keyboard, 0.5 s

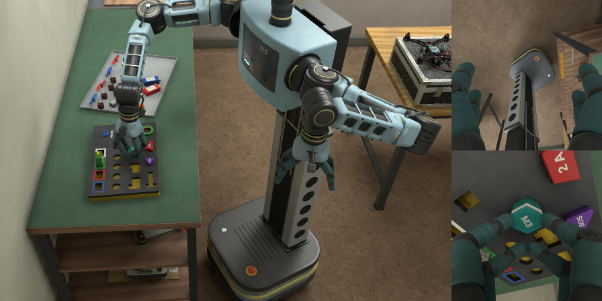R -285 1138 1159, -6 99 -15, 93 0 -37, 26, tips 19 -21 131, 19 22 131, -19 8 127, -19 -8 127. L 223 873 813, 0 100 0, -99 0 15, 112, tips 19 66 131, 19 -66 131, -19 -66 131, -19 66 131. Base. Camera 2046, 2 70 72, 100 -3 0

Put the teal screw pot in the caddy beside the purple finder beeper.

R> f4 x14 thumb 0 -2 0 index 0 2 1
